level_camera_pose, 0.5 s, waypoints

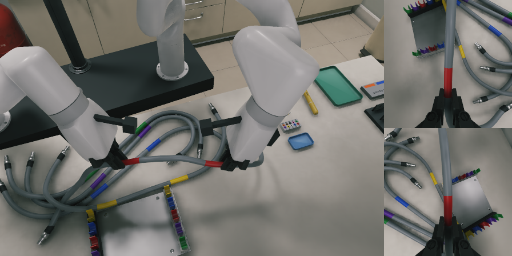R -177 565 315, 39 90 -19, -10 -17 -98, 12. L 87 566 311, -34 92 -18, -6 17 98, 13. Camera 727, 0 82 58, 100 0 0
R456641329539590481490483402012 L522641328466592482494517598013

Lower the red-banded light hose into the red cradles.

R460611322535592483508479403000 L525612330471593477485519597000
